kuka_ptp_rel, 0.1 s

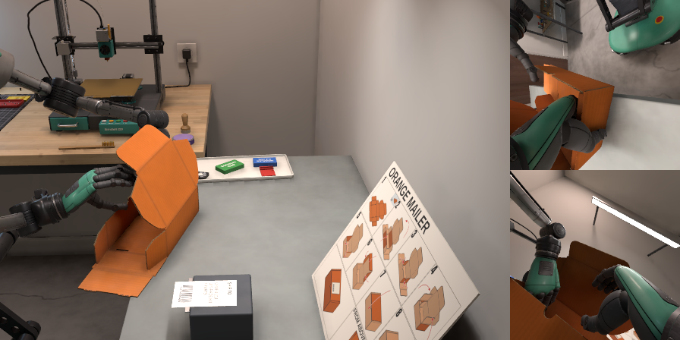R joints 59 41 -112 115 -66 -83 117, 447 -32 982, 90 24 -37, 36 10 93, 56, tips 15 11 125, 21 82 125, 4 82 126, -13 83 121, -28 85 109. L joints 50 33 -56 84 70 -67 -105, 547 101 881, 62 -1 -79, 53 74 41, 0, tips 23 -36 124, 21 -55 124, 4 -48 121, -12 -52 119, -27 -54 109. Torso joints 329. Base. Camera 691 -1222 1571, 4 91 -41, 100 -4 -1

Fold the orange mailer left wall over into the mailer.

R: GRIP(56.1)
L: PTP_REL {A1 -0.17, A2 0.06, A3 0.03, A4 0.40, A5 -0.77, A6 0.27, A7 1.68}
L: GRIP(0.0)
